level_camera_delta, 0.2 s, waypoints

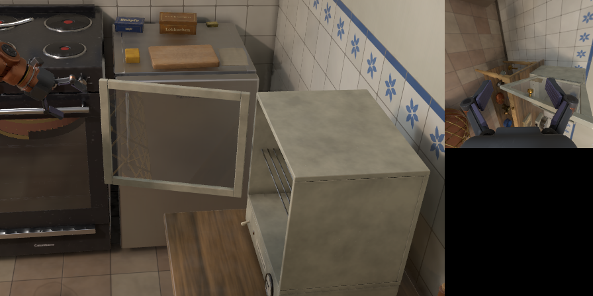R -362 832 1557, 75 62 24, 63 -78 2, 96. Camera 1110, 3 52 85, 100 -5 0

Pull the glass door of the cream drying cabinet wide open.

R480496503500496501500
